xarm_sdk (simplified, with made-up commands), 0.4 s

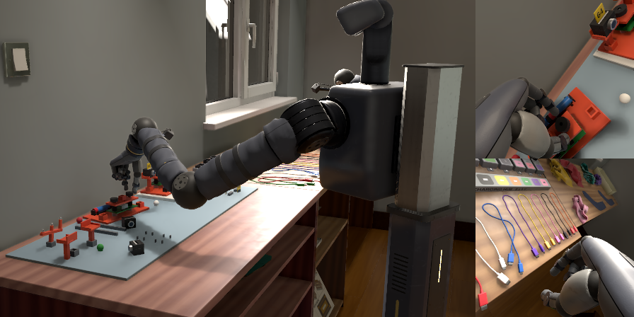R 572 -498 211, -4 -8 -100, 81 -59 1, 13, tips 15 27 124, 15 66 126, 7 44 74, -10 40 66, -22 39 60. L 685 336 88, 0 0 -100, -100 -7 0, 17, tips 15 -24 124, 16 -69 125, 7 -44 68, -10 -41 59, -22 -41 54. Base. Camera -815 1218 551, 73 -65 -21, -66 -75 2
right.set_servo_cartesian([571.6, -498.2, 210.8, 179.3, 5.1, 54.0])
right.set_gripper_position(111)
right.move_thumb(14.8, 27.4, 124.5)
right.move_index(15.1, 66.2, 125.8)
right.move_middle(6.6, 43.6, 73.9)
right.move_ring(-10.1, 40.3, 65.8)
right.move_little(-21.5, 38.7, 59.8)
left.set_servo_cartesian([685.5, 336.4, 88.4, 179.8, -0.1, -86.1])
left.set_gripper_position(153)
left.move_thumb(15.4, -23.9, 124.4)
left.move_index(15.8, -68.7, 125.4)
left.move_middle(6.7, -43.6, 68.0)
left.move_ring(-9.9, -41.4, 59.3)
left.move_little(-22.0, -40.5, 53.7)
base.move(0.0, 0.0, 0.0)

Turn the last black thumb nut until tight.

right.set_servo_cartesian([572.0, -498.2, 210.8, 179.3, 5.1, 54.0])
right.set_gripper_position(106)
right.move_thumb(14.7, 27.2, 124.4)
right.move_index(15.1, 66.4, 125.8)
right.move_middle(6.5, 43.5, 73.8)
right.move_ring(-10.2, 40.3, 65.8)
right.move_little(-21.3, 38.6, 59.8)
left.set_servo_cartesian([687.9, 336.2, 85.4, 179.8, 0.2, -33.7])
left.set_gripper_position(159)
left.move_thumb(15.6, -23.8, 124.5)
left.move_index(14.8, -69.4, 125.4)
left.move_middle(6.7, -43.7, 73.4)
left.move_ring(-9.9, -41.1, 64.2)
left.move_little(-21.7, -39.9, 57.8)
base.move(-0.1, 0.0, 0.0)
